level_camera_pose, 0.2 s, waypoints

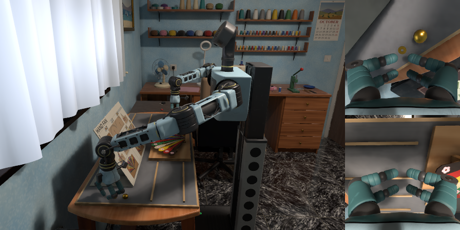R 20 550 1630, 0 100 0, -3 0 -100, 13, tips 19 -15 109, 19 14 109, -19 15 109, -19 -15 109. L -243 636 841, 0 100 0, 75 0 -67, 16, tips 19 16 109, 19 -16 109, -19 -16 109, -19 16 109. Base. Camera 662, 0 32 95, 100 -1 0
R505637658500600500497500400013t500500500i500500500m500500500r500500500 L439659460500600500575500433016t500500500i500500500m500500500r500500500 B500500500

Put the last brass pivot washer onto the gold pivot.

Rr500501500 L439660460500600500575500433016t500499500
